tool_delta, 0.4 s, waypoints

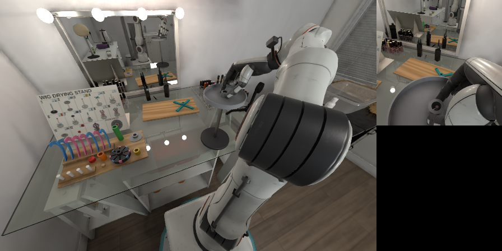R 178 295 531, -47 87 -15, -34 -2 94, 11, tips 23 46 176, 21 94 178, 9 64 89, -15 61 79, -31 60 72. Base. Camera 632, 0 69 72, 100 0 0

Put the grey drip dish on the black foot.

R427500626500500500489t502530489i505470490m500500500r500500500l501500500 B500500500
